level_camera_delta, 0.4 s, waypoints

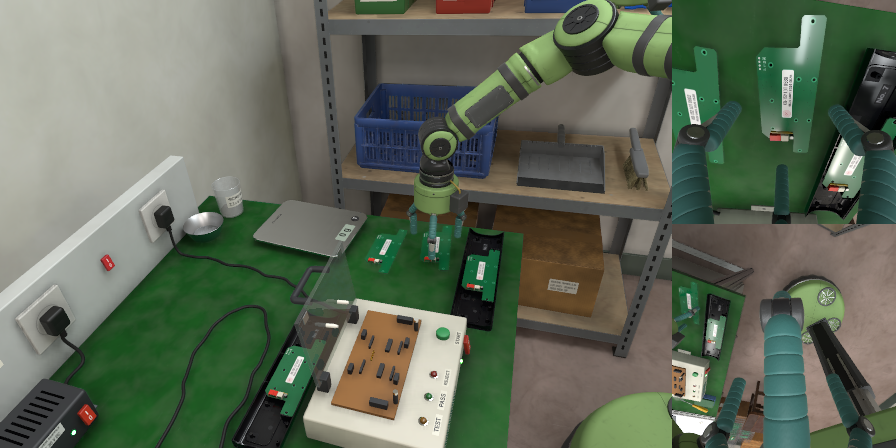R 473 315 920, 0 100 0, 82 0 57, 102. L 148 640 834, 0 100 0, 96 0 27, 90. Camera 674, -5 57 82, 100 8 0

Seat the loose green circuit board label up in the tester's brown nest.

R500500500500500500501 L503530504500499500500
